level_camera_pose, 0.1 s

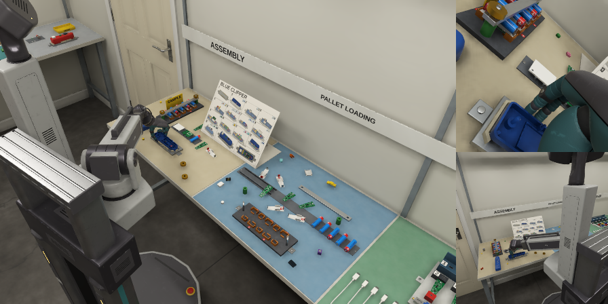R -371 1216 1579, -1 100 0, 73 1 69, 47, tips 15 15 122, 23 78 123, 6 78 123, -8 29 64, -17 31 56. Base. Camera 2065, -1 65 76, 100 1 0
R407804645499600500573501569047t500500500i500500500m500500500r500500500l500500500 B500500500

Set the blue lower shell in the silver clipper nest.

R407804645499600500573501569050t500498500i500502500m500502500r499500500l500500501
